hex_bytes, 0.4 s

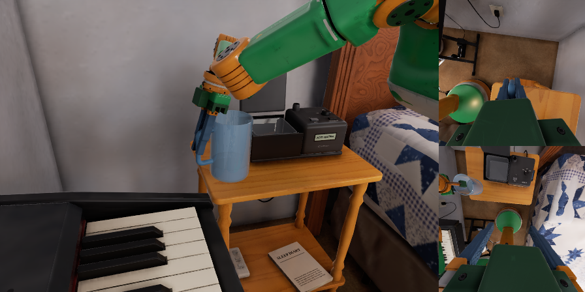R 307 10 668, 0 100 0, 97 0 26, 80. L -41 337 647, -27 95 -15, -48 0 88, 12. Camera 1015, 1 46 89, 100 -2 0

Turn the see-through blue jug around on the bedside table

8008008008008008000007BA67580C97580E37BFFF
